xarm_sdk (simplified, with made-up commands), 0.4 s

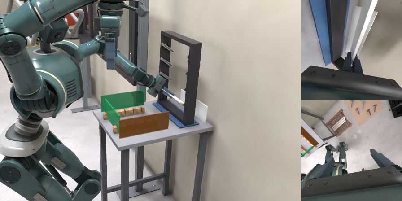R 312 -365 520, 0 0 -100, 0 -100 0, 110. L 578 334 121, 84 1 -54, 52 22 83, 6. Base. Camera 371 -1213 765, 6 91 -40, 100 -5 4
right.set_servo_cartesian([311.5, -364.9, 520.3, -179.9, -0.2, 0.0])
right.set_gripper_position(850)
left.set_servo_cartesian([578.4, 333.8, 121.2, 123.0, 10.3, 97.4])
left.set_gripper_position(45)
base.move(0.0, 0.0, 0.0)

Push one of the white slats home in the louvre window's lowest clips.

right.set_servo_cartesian([313.1, -364.6, 519.8, -179.9, 0.0, 0.0])
left.set_servo_cartesian([596.6, 342.8, 107.8, 122.7, 9.9, 97.8])
left.set_gripper_position(0)
